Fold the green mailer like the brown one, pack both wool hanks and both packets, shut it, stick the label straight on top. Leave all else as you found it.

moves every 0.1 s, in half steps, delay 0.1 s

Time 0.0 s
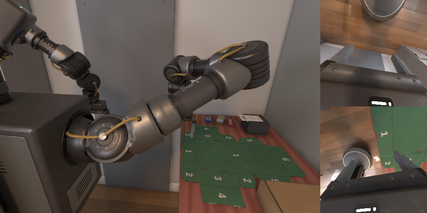C522 R513597408500600500599500487110e550514362 L421594420500600500401500513110e368487414

hold
R500498500 L500498500
R500492500e500492500 L500492500e500492500
R500482500e500482500 L500482500e500482500
R498472499e500472500 L500472500e500472500
R498466499e500466500 L498466499e500466500
R498458499e500460500 L498458499e500458500
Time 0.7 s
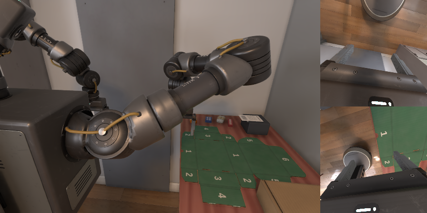C522 R513592408500600500599500487110e550510362 L421589420500600500401500513110e368483414

R500450500e500452500 L498450499e498452499
R500442500e499448497 L500442500e497446497
R500442500e499448497 L500442500e497448497
R500448500e500452500 L500450500e498452499
R500454500e500454500 L500454500e500454500
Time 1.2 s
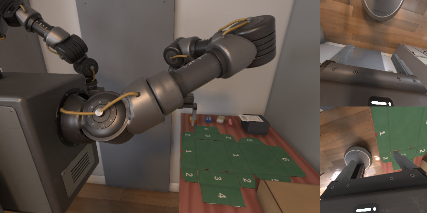C522 R513579408500600500599500487110e550498361 L421576420500600500401500513110e367471413

R500454500e500452500 L500454500e500454500
R500452500e500452500 L500452500e500454500
R498452499e500452500 L498454499e500454500
R498452499e500454500 L498452499e500452500
R498454499e500454500 L498454499e502454501
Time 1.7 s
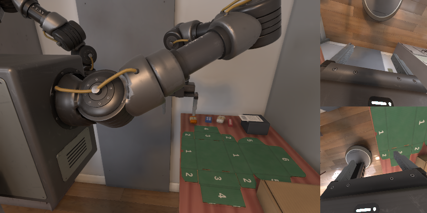C522 R513569408500600500599500487110e550487361 L421566420500600500401500513110e367460413

R500450500e500452500 L500450500e500452500
R500454500e500452500 L500454500e502454501
R500454500e500454500 L500454500e502454501
R500456500e499454502 L500456500e502454501
R500452500e500452500 L500452500e500452500
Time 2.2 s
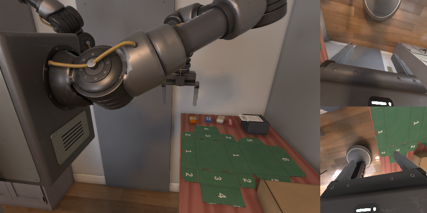C522 R514558408500600500599500487110e550476361 L421555420500600500401500513110e367449413

R500452500e500452500 L500452500e500452500
R500448500e500452500 L500450500e498450499
R498452499e500452500 L500452500e500452500
R498454499e500454500 L500454500e502454501
R500454500e500452500 L498454499e500454500
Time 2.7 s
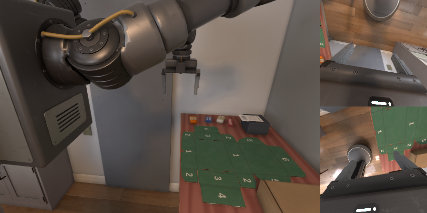C522 R513547408500600500599500487110e550465361 L421544420500600500401500513110e367438413

R500454500e500454500 L498456499e500454500
R500454500e500454500 L498454499e500454500
R498454499e500454500 L500454500e500454500
R500454500e500454500 L500452500e500454500
R500452500e500454500 L500452500e500454500
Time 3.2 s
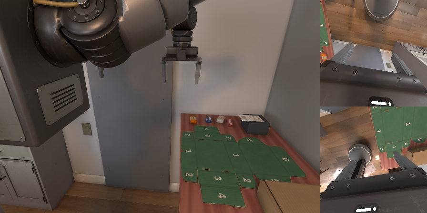C522 R513536408500600500599500487110e550454361 L421533420500600500401500513110e367427413

R500454500e500454500 L500454500e500454500
R498456499e499456502 L500456500e502456501
R498454499e500454500 L500454500e500454500
R500454500e500454500 L500454500e500454500
R500456500e500454500 L498456499e499456502
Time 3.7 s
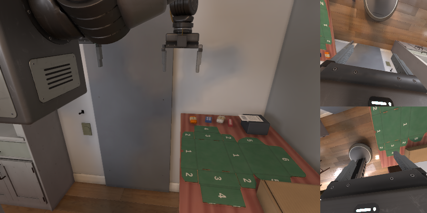C522 R513525408500600500599500487110e550443361 L421522420500600500401500513110e367416413

R500460500e501456503 L498460499e503456503
R498466499e502460505 L498466499e504460506
R500474500e501470503 L500476500e505472504
R500486500 L500486500e502484501
R500494500
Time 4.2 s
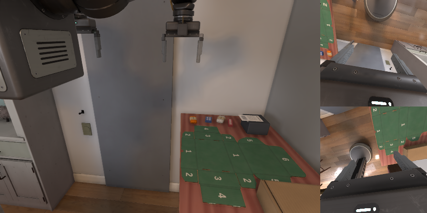C522 R514518408500600500599500487110e550435362 L421515420500600500401500513110e368408414

hold
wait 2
L501500498
L502504494
L505508489498502499500e502510510
L508514482497504497500e501518518
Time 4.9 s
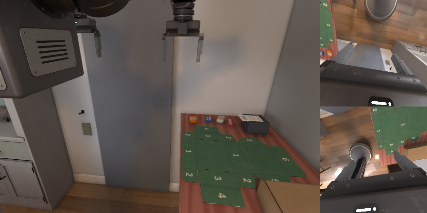C522 R513518408500600500599500487110e550435362 L422516419500600499401500514110e368409414

L513520475495506496500e501526524
L514524467496508494500e504532528
L517528459494510493500e506540531
L521528450493512491500e506546537
L526530444493512491500e509556541
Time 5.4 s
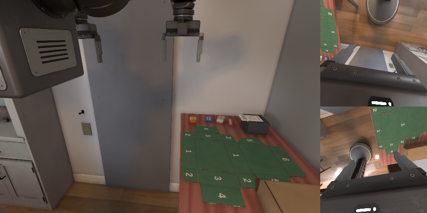C522 R513518408500600500599500487110e550435362 L425522411505600495402506520110e369417421

L528528438492514488500e508564543
L531526433491514485500e509574545
L534520430491514481500e506582546
L535514428490514476500e508590543
L538508427489514474500e506598542
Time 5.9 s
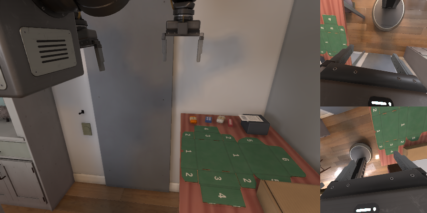C522 R514518408500600500599500487110e550435362 L433527396517598488407520530110e371434431

L540498426491512470500e504606541
L543488429490510467500e504612536
L544478436490508463500e502624531
L544468447489504460500e501626522
L545458456486498457500e497636518
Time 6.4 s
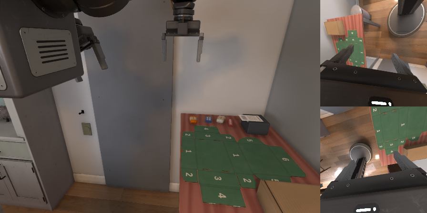C522 R514518408500600500599500487110e550435362 L443524380541588478418547534110e372461439

L542450468479490458500e492638508
L537446474461476464500e480644502
L530446480436464477500e465648496
L528444490407454489500e446652488
L530442511392446493500e435652479
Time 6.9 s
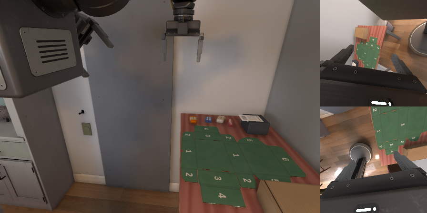C522 R514518408500600500599500487110e550435362 L452512374567563461430571494110e367494439

L538438542387434491500e435652464
L546438580386420486500e442650447
L544450616389410485500e448644434
L530468650386402486500e450638422
L504496669384400488500e452628412
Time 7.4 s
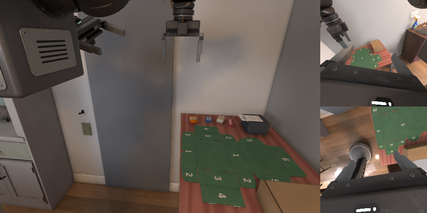C522 R513518408500600500599500487110e550435362 L461499398597518482478519404110e353528427

L474528678384402488500e452618404
L447562677384404488500e451610395
L422590664387406489500e455596392
L402614645390408488500e456586388
L384634620396410489500e459574387
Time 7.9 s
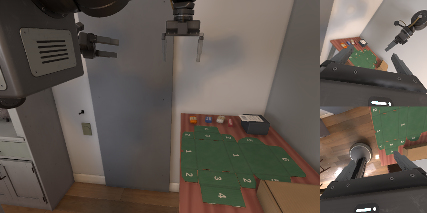C522 R513518408500600500599500487110e550435362 L445517436589520541544435438110e342552404

L371650595400410490500e460564385
L363656568408414491500e463552389
L358654542416416493500e465542394
L358650518424420494500e467534399
L361640495432424497500e468526406
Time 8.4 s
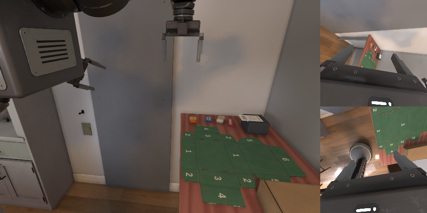C522 R513518408500600500599500487110e550435362 L416550448557552564552417520110e332564379

L366628478437428499500e470518413
L378614465445434501500e474512424
L389598459454442502500e475506435
R500500500 L403582457462448503500
L416568458466454503500
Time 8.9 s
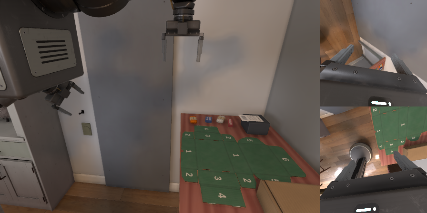C522 R513518408500600500599500487110e550435362 L386578439523580556524440576110e326566360

L432554460472464504500
L447542467479472504500
L463528474485480505500
L476516485492488503500
hold
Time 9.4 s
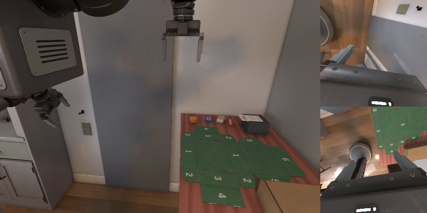C522 R514518408500600500599500487110e550435362 L376586433512587547511452587110e323567353

L498502499500498500500
hold
L500500500
hold
B501500504
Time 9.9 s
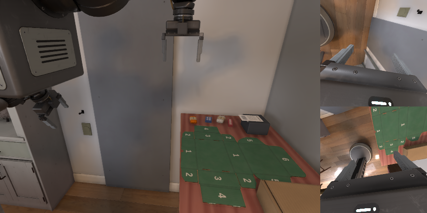C522 R513518408500600500599500487110e550435362 L376586433511587547510452587110e322566354

B504500515
B508500532
R498500505 B513501549
R496500509 L496502505 B516501563
B519501570
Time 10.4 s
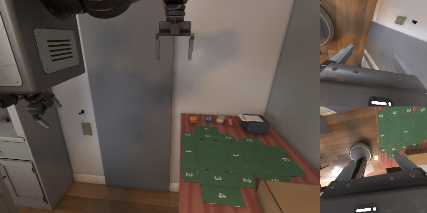C522 R500518430500600500600500502110e545435385 L360586433504587548497452587110e320566348

R495500504 B519501571
B519501572
B517501566
B514501554
B510501539
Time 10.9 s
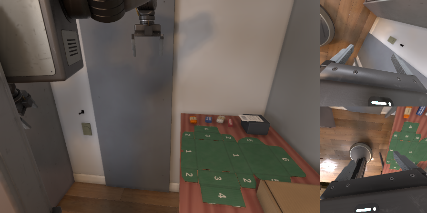C522 R476518457500600500597500523110e526435426 L339586430494587548478452585110e317566337

B505500521
L503498497 B506500507
R507498493 L506496497 B516500500
B533500499
R498504510 B547500500
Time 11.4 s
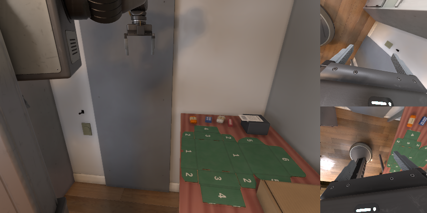C522 R470517466500600501596500526110e522435438 L334585436492587549475451583110e315566341

L494508514 B555500500
B553500500
B545500500
B530500501
B514500500
